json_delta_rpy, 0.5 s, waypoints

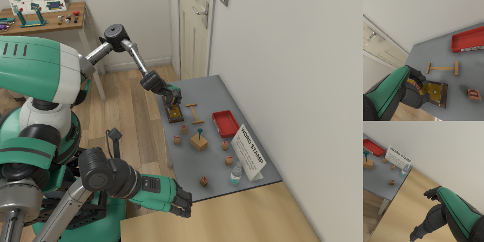R 491 -359 226, 0 0 -100, 100 0 0, 96, tips 15 -12 123, 21 106 124, 4 106 125, -13 107 122, -28 104 102. L 552 166 67, 1 -1 -100, -67 -74 0, 18, tips 15 -30 124, 24 -64 125, 6 -62 125, -10 -43 56, -22 -42 51. Camera 520 -605 765, 6 69 -72, 99 -10 -1

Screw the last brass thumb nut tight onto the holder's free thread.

{"right": {"position": {"x": -0.3, "y": -0.1, "z": -0.2}}, "left": {"position": {"x": 0.7, "y": -1.3, "z": -2.7}, "rotation": {"roll": 0.0, "pitch": 0.1, "yaw": 0.0}, "grip": 0.04, "thumb": {"thumb_x": -0.7, "thumb_y": -9.1, "thumb_z": -2.0}, "index": {"index_x": -0.5, "index_y": 4.1, "index_z": -1.2}, "middle": {"middle_x": 0.0, "middle_y": 5.7, "middle_z": -2.2}, "ring": {"ring_x": -0.6, "ring_y": -0.5, "ring_z": -0.6}, "little": {"little_x": 0.3, "little_y": 0.0, "little_z": 0.0}}}
